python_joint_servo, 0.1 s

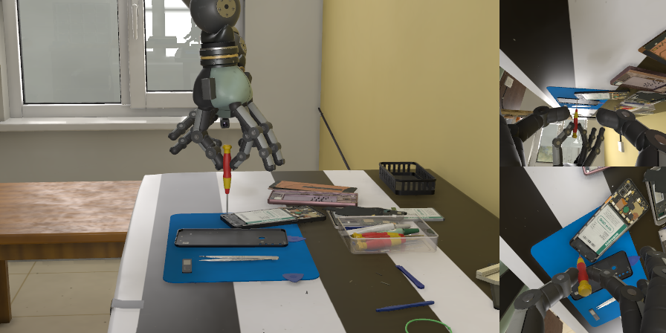R joints 97 -11 -120 108 -62 -6 -129, 337 67 805, 7 -4 -100, 91 -41 8, 6, tips 0 -13 144, 23 78 145, 0 11 146, -23 78 145. L joints 74 80 -118 112 -29 23 -63, 347 263 785, 0 -71 -70, 100 0 0, 29, tips 0 25 129, 23 -102 129, 0 -22 131, -23 -103 129. Torso joints 729. Base. Camera 307 -1061 1051, 6 97 -22, 100 -6 0
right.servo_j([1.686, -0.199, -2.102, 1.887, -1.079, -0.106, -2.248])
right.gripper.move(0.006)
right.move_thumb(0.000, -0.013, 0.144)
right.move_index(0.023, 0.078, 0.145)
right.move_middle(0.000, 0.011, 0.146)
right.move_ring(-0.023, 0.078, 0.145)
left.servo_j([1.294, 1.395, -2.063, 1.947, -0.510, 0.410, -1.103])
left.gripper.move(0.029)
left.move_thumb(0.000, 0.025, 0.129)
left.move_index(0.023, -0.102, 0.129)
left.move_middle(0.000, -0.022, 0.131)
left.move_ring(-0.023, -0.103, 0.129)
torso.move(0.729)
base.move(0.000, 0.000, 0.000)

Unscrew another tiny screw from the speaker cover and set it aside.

right.servo_j([1.627, -0.182, -2.044, 1.843, -1.173, -0.086, -1.803])
right.gripper.move(0.000)
right.move_thumb(0.000, 0.006, 0.135)
right.move_middle(0.000, -0.019, 0.130)
left.move_middle(0.000, -0.022, 0.130)
left.move_ring(-0.023, -0.102, 0.130)
